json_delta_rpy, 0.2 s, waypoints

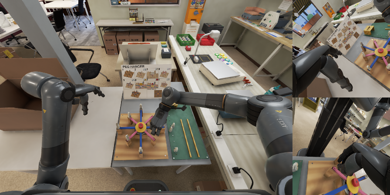R 392 -67 167, -17 8 -98, -80 57 18, 2, tips 18 40 120, 25 58 123, 6 60 123, -13 40 66. L 460 254 342, -1 0 -100, -94 34 1, 96, tips 17 13 122, 29 -106 123, 6 -107 125, -18 -107 121. Base. Head 0 49. Camera 129 0 756, 66 0 -75, 0 -100 0

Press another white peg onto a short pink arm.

{"right": {"position": {"x": 20.0, "y": -20.0, "z": -10.0}, "rotation": {"roll": 0.6, "pitch": -0.4, "yaw": -21.0}, "thumb": {"thumb_x": 1.0, "thumb_y": 5.0, "thumb_z": -1.0}, "index": {"index_x": 0.0, "index_y": -2.0, "index_z": 0.0}, "middle": {"middle_x": 0.0, "middle_y": -3.0, "middle_z": 0.0}, "ring": {"ring_x": 0.0, "ring_y": 0.0, "ring_z": -1.7}}, "left": {"position": {"x": -0.6, "y": -0.4, "z": 0.1}, "rotation": {"roll": 0.3, "pitch": -0.3, "yaw": 0.0}}, "base": {"forward": 0.1, "left": 0.0, "turn_left": 0.0}, "head": {"pan": 0.0, "tilt": -0.5}}
